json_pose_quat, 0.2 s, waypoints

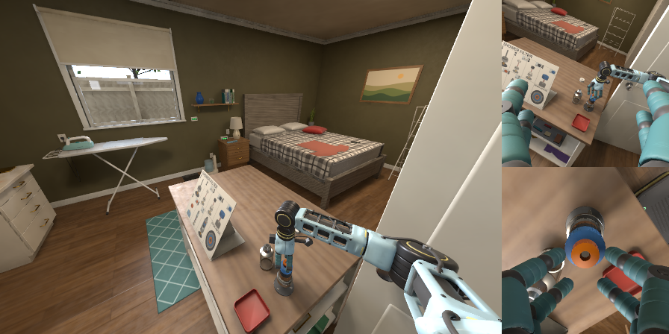R 464 -323 942, 0 0 -100, -83 55 0, 38, tips 18 -27 131, 19 27 131, -19 21 129, -19 -21 130. L 379 182 1381, 41 -87 -27, -83 -48 28, 112, tips 19 66 131, 19 -66 131, -19 -66 131, -19 66 131. Base. Camera 137 -40 1517, 82 -39 -42, -43 -90 0
{"right": {"position": [0.464, -0.323, 0.942], "rotation": [0.000, -0.473, 0.881, 0.002], "gripper": 0.038, "thumb": [0.018, -0.027, 0.131], "index": [0.019, 0.027, 0.131], "middle": [-0.019, 0.021, 0.129], "ring": [-0.019, -0.021, 0.130]}, "left": {"position": [0.379, 0.182, 1.381], "rotation": [0.394, 0.727, -0.324, 0.460], "gripper": 0.112, "thumb": [0.019, 0.066, 0.131], "index": [0.019, -0.066, 0.131], "middle": [-0.019, -0.066, 0.131], "ring": [-0.019, 0.066, 0.131]}, "base": [0.000, 0.000, 0.000]}

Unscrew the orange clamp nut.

{"right": {"position": [0.471, -0.332, 0.942], "rotation": [0.000, -0.173, 0.985, 0.002], "gripper": 0.037, "index": [0.019, 0.026, 0.131], "middle": [-0.019, 0.025, 0.130], "ring": [-0.019, -0.026, 0.131]}}
